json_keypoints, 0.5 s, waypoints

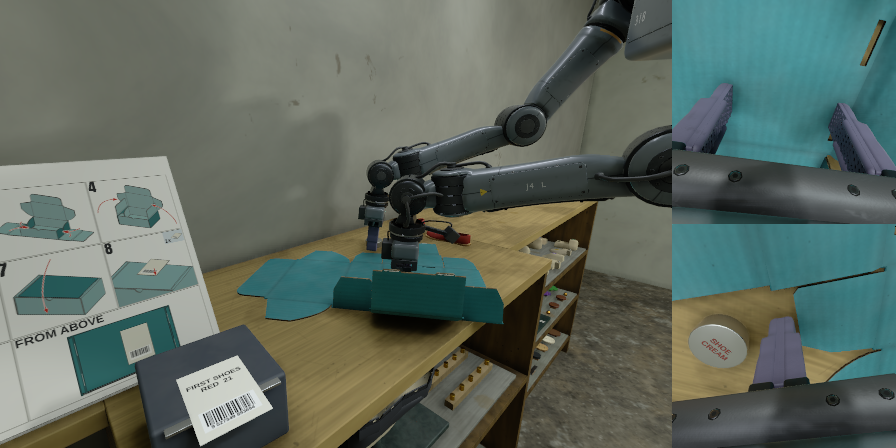R 594 -146 19, 9 1 -100, -9 100 0, 0. L 478 112 15, 3 0 -100, -8 100 0, 90. Base. Camera 416 756 349, 29 -92 -28, -95 -30 -1
{"right": {"points": [583.1, -147.2, 138.9, 594.4, -156.3, 19.4, 592.7, -136.4, 19.4]}, "left": {"points": [474.7, 111.9, 135.1, 473.4, 167.0, 15.1, 482.6, 57.3, 15.2]}, "base": [0.0, 0.0, 0.000]}

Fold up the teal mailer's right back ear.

{"right": {"points": [581.3, -140.1, 131.3, 592.7, -149.1, 11.8, 590.8, -129.2, 11.8]}, "left": {"points": [470.3, 113.4, 126.4, 469.4, 167.9, 6.1, 478.7, 58.2, 6.8]}, "base": [0.1, 0.0, 0.000]}
